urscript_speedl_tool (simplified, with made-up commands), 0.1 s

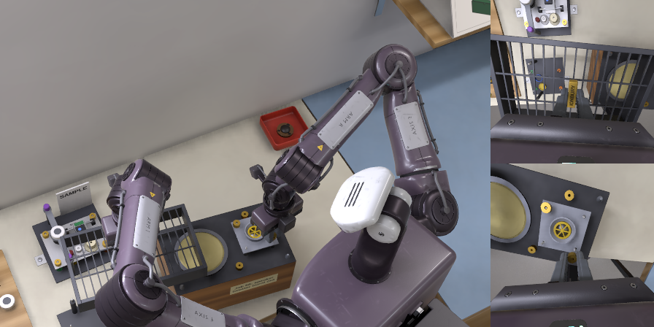R 168 1600 935, 0 100 0, 79 0 62, 15. L -141 1557 863, 0 100 0, 94 0 34, 14. Base. Camera 1802, 5 82 58, 100 -7 0

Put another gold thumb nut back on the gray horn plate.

right: speedl(in_tool([0.003, 0.013, 0.030, 0.01, -0.02, -0.07]), a=5)
right: rq_move(255)
left: speedl(in_tool([-0.001, 0.004, -0.002, 0.00, 0.00, 0.00]), a=5)
left: rq_move(255)
set_base([0.000, 0.000, 0.00])
